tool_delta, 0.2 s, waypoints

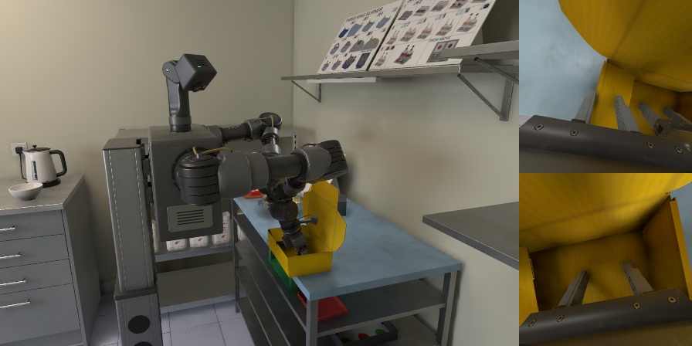R 154 612 1140, 36 93 10, 28 0 -96, 64. L 115 549 1281, 44 90 7, 28 -6 -96, 35. Base. Camera 1479, 0 25 97, 100 1 0

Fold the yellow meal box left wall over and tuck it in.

R496501511500500500501 L502500498500500500513 B500500500
